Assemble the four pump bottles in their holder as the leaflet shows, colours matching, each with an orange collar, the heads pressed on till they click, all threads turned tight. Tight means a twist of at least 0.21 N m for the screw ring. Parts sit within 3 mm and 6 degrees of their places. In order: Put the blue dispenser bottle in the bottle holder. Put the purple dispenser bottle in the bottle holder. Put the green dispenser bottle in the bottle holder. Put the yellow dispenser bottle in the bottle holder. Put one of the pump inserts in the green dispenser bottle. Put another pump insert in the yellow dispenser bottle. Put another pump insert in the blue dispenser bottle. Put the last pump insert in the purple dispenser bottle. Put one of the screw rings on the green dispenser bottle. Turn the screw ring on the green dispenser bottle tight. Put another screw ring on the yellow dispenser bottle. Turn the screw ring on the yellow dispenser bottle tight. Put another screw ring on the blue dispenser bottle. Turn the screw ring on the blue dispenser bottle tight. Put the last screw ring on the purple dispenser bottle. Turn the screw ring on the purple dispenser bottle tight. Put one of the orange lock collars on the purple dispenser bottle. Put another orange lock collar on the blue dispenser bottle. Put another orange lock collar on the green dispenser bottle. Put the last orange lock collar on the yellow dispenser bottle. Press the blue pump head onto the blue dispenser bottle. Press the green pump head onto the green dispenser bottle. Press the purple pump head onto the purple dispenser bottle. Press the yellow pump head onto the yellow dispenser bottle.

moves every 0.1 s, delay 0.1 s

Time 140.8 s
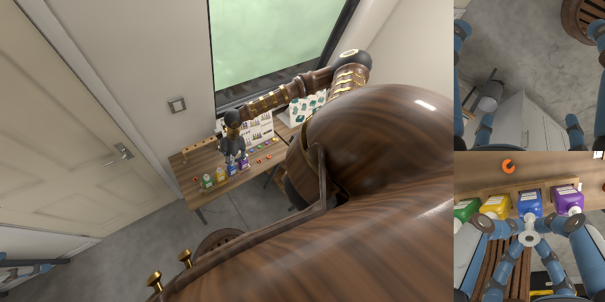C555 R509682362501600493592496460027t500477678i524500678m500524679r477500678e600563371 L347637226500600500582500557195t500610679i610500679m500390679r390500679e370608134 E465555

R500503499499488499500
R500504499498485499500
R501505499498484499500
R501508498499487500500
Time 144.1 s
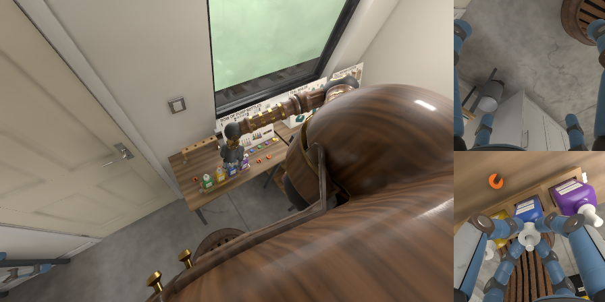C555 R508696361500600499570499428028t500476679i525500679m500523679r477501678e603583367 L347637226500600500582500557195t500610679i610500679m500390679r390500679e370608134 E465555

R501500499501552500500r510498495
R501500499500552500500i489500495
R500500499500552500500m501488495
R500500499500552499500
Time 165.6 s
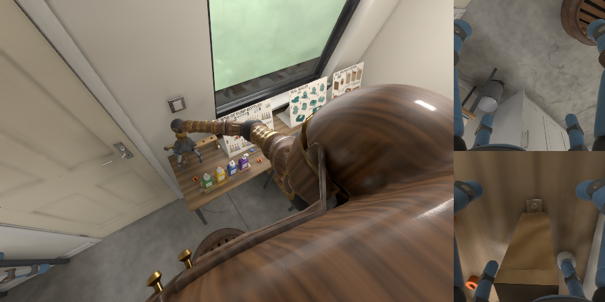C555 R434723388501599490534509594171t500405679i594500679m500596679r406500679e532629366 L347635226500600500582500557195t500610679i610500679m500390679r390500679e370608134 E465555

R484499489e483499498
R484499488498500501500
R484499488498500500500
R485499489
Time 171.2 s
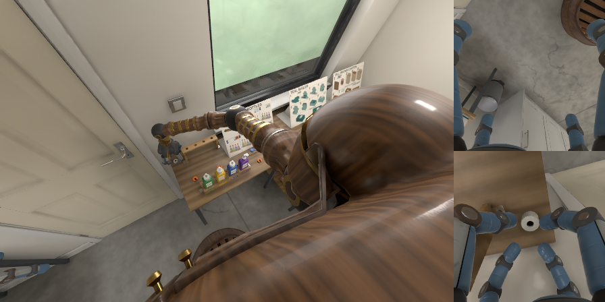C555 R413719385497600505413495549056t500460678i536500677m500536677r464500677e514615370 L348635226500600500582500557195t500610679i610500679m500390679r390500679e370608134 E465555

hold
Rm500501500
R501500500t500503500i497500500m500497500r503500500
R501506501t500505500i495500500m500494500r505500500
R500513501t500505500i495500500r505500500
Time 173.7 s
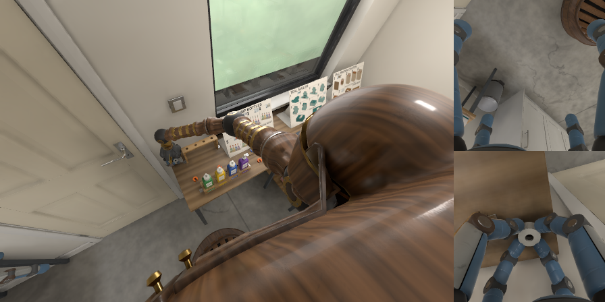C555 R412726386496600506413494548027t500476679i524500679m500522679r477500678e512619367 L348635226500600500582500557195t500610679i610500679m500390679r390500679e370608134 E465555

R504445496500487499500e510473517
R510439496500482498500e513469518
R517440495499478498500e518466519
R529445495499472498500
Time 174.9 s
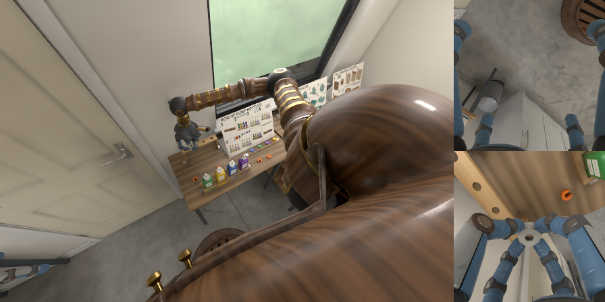C555 R452675379497600502435500424027t500476679i524500679m500522679r477500678e556582384 L347635226500600500582500557195t500610679i610500679m500390679r390500679e370608133 E465555

R551491495498455498500
R554493495499456499500
R557495495498457499500
R560497495498459499500e549479484
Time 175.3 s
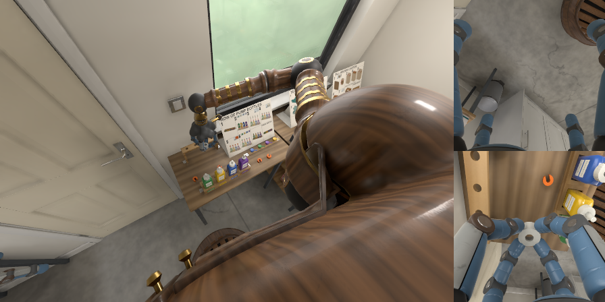C555 R471671377499600500490500401027t500476679i524500679m500522679r477500678e576573381 L347635226500600500582500557195t500610679i610500679m500390679r390500679e370607133 E465555

R563499494498461499500
R564501494498466499500
R563505494498472500500
R561509495499477500500i488499494m501487494r511501495e545487471
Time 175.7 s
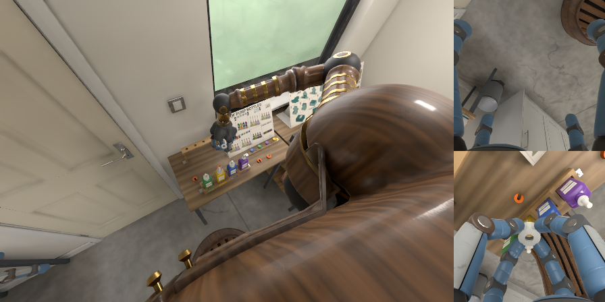C555 R500671375501600498554498416027t500476679i524500679m500522679r477500678e598565372 L347636226500600500582500557195t500610679i610500679m500390679r390500679e370608134 E465555

R557514495499482500500e541490471
R543518496499487500500e529498478
R527519497499491500500
R512513499
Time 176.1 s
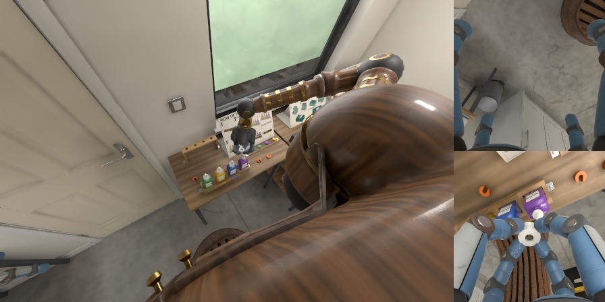C555 R524677373501600496575497434027t500476679i524500679m500522679r477500679e616562360 L347636226500600500582500557195t500610679i610500679m500390679r390500679e369608134 E465555

R504505499500499499500
hold
hold
hold
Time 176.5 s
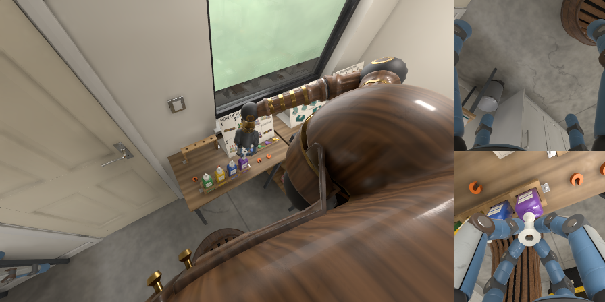C555 R527681372501600496578496438027t500476679i524500679m500522679r477500679e617563358 L347636226500600500582500557195t500610679i610500679m500390679r390500679e369608134 E465555

hold
hold
R499500500
hold
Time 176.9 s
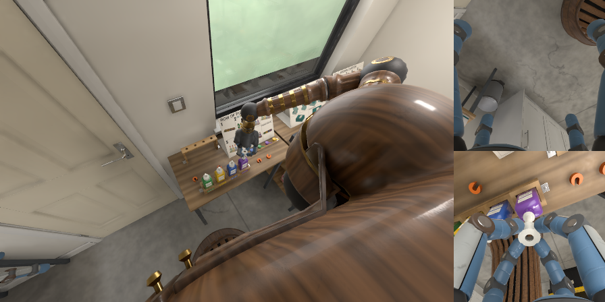C555 R527681372502600496578496437027t500476679i524500679m500522679r477500679e617563358 L347636226500600500582500557195t500610679i610500679m500390679r390500679e369608134 E465555

R500499499
hold
hold
R502501499501493501500
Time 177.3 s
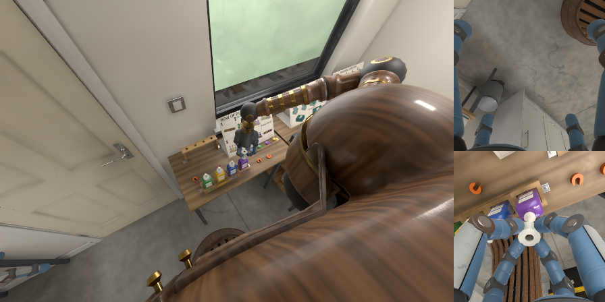C555 R527681372502600496578496437027t500476679i524500679m500522679r477500679e617563359 L347636226500600500582500557195t500610679i610500679m500390679r390500679e369608134 E465555

R502503499502486501500
R502503498502483501500
R502504498502483501500
R502507498502485501500t500509495i487500494m500488494r511499495
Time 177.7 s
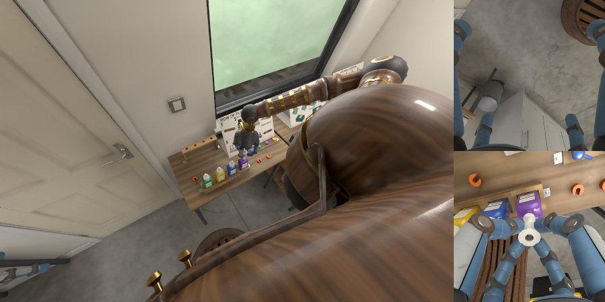C555 R527682372501600499589499454027t500476679i524500679m500522679r477500679e617562359 L347636226500600500582500557195t500610679i610500679m500390679r390500679e369608134 E465555

R502510498501488501500
R502514499501493501500
R501517499
R500518499
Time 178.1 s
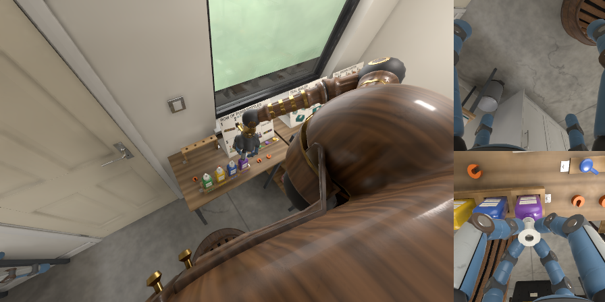C555 R528687372500600500595500468027t500476678i524500679m499523679r477499679e617563359 L347636226500600500582500557195t500610679i610500679m500390679r390500679e369608134 E465555

R500516499500500500500
R500513500
R501510499
R501505499
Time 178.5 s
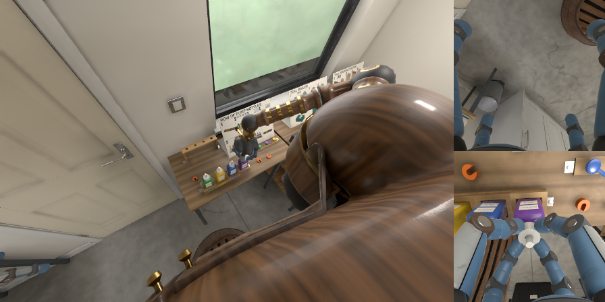C555 R527694372500600500595500468027t500476678i524500679m499523679r477499679e616569360 L347636226500600500582500557195t500610679i610500679m500390679r390500679e369608134 E465555

hold
R501501500
hold
R501501500500504500500m502489495r511501495
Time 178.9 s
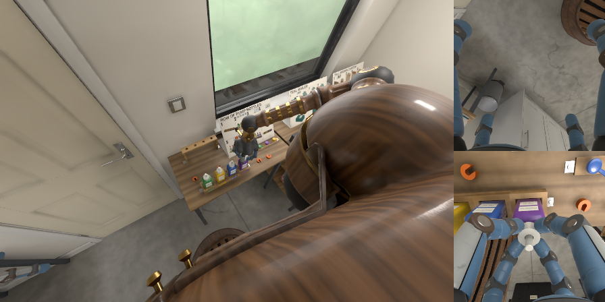C555 R527695372500600500595500468026t500476679i524500679m499522679r477499679e615570360 L347636226500600500582500557195t500610679i610500679m500390679r390500679e369608134 E465555

R501501500500522500500
R501501500500541500500
R501501500501550500500
R501501500501552500500
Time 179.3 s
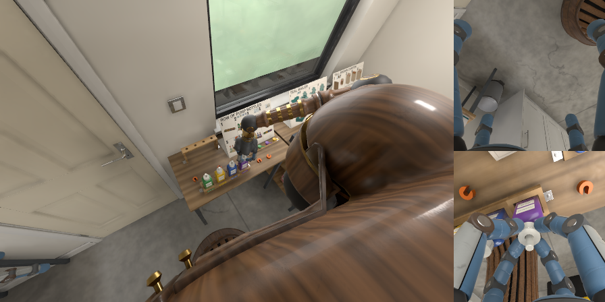C555 R527695372500600500574500433027t500476679i524499679m500522679r478500679e618575357 L347636226500600500582500557195t500610679i610500679m500390679r390500679e370608134 E465555

R501501500500552500500
R501501500500552500500
R501501500501553500500
R501501500501554499500
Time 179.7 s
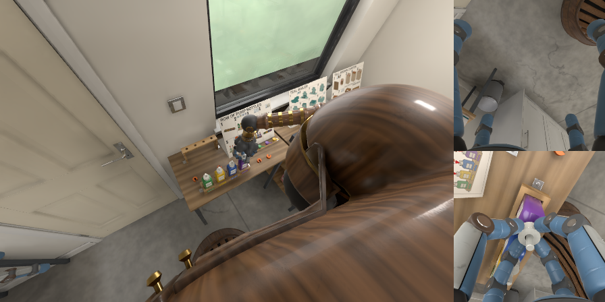C555 R527695372500600500505500400027t500476678i524499679m500522679r478500679e622588350 L347636226500600500582500557195t500610679i610500679m500390679r390500679e369608134 E465555

R501501500500554499500
R501501500500554500500i487501493m500489495r510499495e501541478
R501501499501555500500
R502501500501555499500
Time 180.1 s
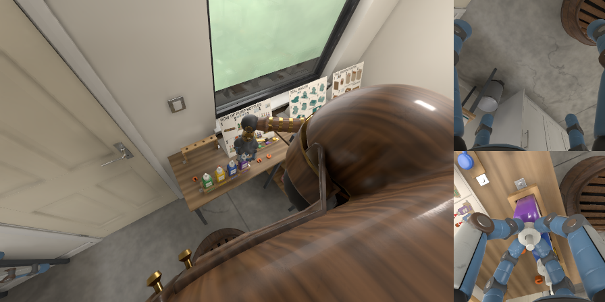C555 R527695372499600500431499428027t500476678i524499679m500522679r478500678e624604341 L347635226500600500582500557195t500610679i610500679m500390679r390500679e369607134 E465555

R502501500500555499500
R501501499500555499500
R501501499500554499500
R501501499500554499500
